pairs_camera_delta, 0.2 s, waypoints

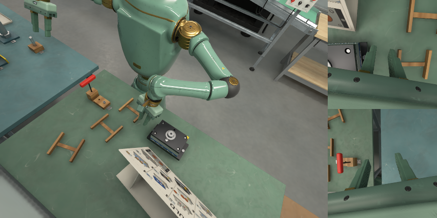R -527 -335 715, -31 82 48, -91 -40 10, 51. L -96 52 765, -37 67 64, -66 -67 33, 25. Base. Camera 798, 14 -54 -83

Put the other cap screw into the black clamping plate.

R: position x=+0 y=+0 z=+0 rotation rx=+0.0 ry=+0.0 rz=+0.0 | L: position x=-46 y=-29 z=+15 rotation rx=-1.0 ry=+3.6 rz=+5.9 | base forward=+0 left=+0 turn_left=+0.0
